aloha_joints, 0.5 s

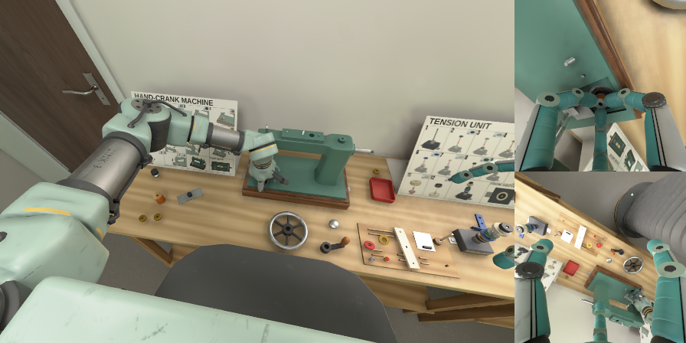R joints 102 75 -70 132 -122 144 95, 303 -351 398, 0 0 -100, 0 100 0, 142, tips 0 -82 147, 71 41 147, -71 41 147. L joints 80 18 -112 88 -135 73 -119, 550 67 66, 25 0 -97, -97 -1 -25, 14, tips 0 16 132, 13 -6 132, -14 -7 133. Torso joints 463. Base. Head 10 52. Camera 100 11 692, 61 11 -79, 17 -99 0
[1.402, 0.308, -1.950, 1.530, -2.358, 1.273, -2.073, 0.10, 0.000, 0.016, 0.132, 0.013, -0.006, 0.132, -0.014, -0.007, 0.133, 1.788, 1.311, -1.216, 2.307, -2.126, 2.516, 1.663, 1.00, 0.000, -0.082, 0.147, 0.071, 0.041, 0.147, -0.071, 0.041, 0.147, 0.463, 0.000, 0.000, 0.000, 0.169, 0.903]

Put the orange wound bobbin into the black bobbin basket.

[1.402, 0.308, -1.950, 1.531, -2.360, 1.274, -2.072, 0.14, 0.000, 0.019, 0.132, 0.015, -0.008, 0.133, -0.017, -0.009, 0.133, 1.788, 1.311, -1.216, 2.307, -2.126, 2.516, 1.663, 1.00, 0.000, -0.082, 0.147, 0.071, 0.041, 0.147, -0.071, 0.041, 0.147, 0.463, 0.000, 0.000, 0.000, 0.169, 0.903]
